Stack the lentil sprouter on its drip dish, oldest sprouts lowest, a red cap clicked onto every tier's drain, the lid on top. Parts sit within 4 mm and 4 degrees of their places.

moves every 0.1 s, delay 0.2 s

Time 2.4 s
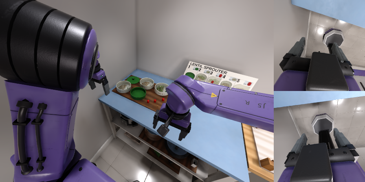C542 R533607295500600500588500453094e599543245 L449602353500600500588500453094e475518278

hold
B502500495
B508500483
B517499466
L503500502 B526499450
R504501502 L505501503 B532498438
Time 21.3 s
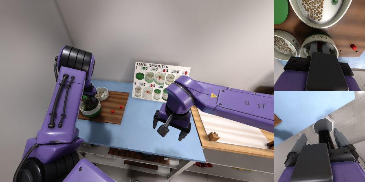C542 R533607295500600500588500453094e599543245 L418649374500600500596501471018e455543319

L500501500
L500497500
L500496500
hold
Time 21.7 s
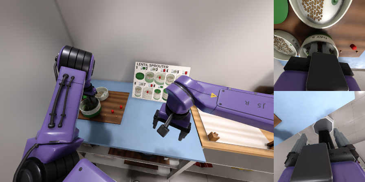C542 R533607295500600500588500453094e599543245 L418649374500600500596500471018e455542318

hold
hold
hold
hold
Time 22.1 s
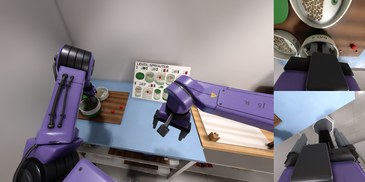C542 R533607295500600500588500453094e599543245 L419648374500600500596500471017e455542318

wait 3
L500500499500501500500
L500501499
L500502499500502500500
L500502500500501500510
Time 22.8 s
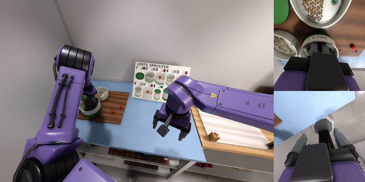C542 R533607295500600500588500453094e599543245 L419648374500600500596500471017e455542318

L500501500500501500508
hold
hold
hold
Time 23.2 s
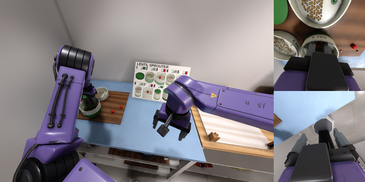C542 R533607295500600500588500453094e599543245 L419649374500600500595500469025e455542318

hold
L500489499e505495496
L499477499
L494466496500502500500
L486464492500506500500
L471469484500512500500
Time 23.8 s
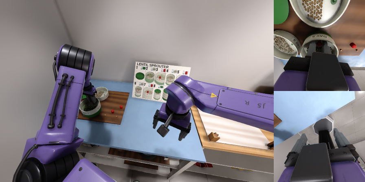C542 R533607295500600500588500453094e599543244 L418645373500600500595500469025e456539316

L457476477500517500497
L448487472500521500500e469487488
L446498471500522500500
L451516473500520500500
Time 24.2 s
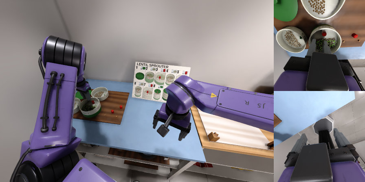C542 R533607295500600500588500453094e599543245 L408634368500600500590500456022e448533311

L460529478500516500500
L474536486500511501500
L486533493
L495521497
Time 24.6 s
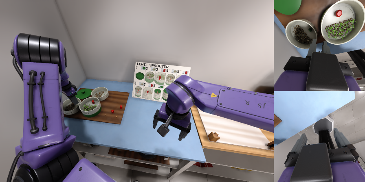C542 R533607295500600500588500453094e599543245 L394638361501600500579500438022e439533310

L499510499
L500502499500500500500
hold
hold
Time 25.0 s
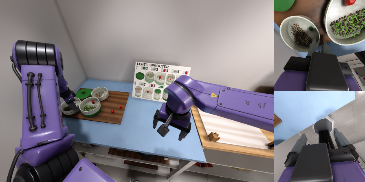C542 R533607295500600500588500453094e599543244 L390647358500600500576500434022e435537312

hold
L498499499500504500500
L496498498500509500500
L493497496500515500500
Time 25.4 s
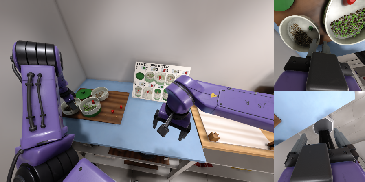C542 R533607295500600500588500453094e599543244 L390647358500600500575500434022e435537312

L491496495500518500500
L490496494500520500500e491497494
L490497494500522500500e491497494
L490498494500522500500
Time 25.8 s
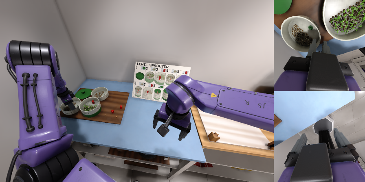C542 R533607295500600500588500453094e599543245 L388646357500600500566500425022e432536311

L490498494500522501500
L489500493500521501500
L490501494500520501500
L492504495500516500500
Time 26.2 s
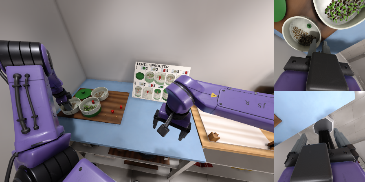C542 R533607295500600500588500453094e599543245 L385645355500600500545500411022e428535309

L495507497500512500500
L497515498500507500500
L499522499
L500524499
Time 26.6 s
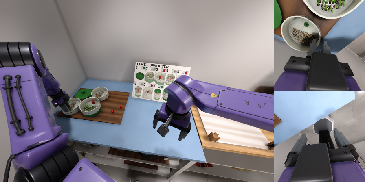C542 R533607295500600500588500453094e599543245 L382647354500600500524500403022e424536307

L500521500
L500512500
L500506500
hold
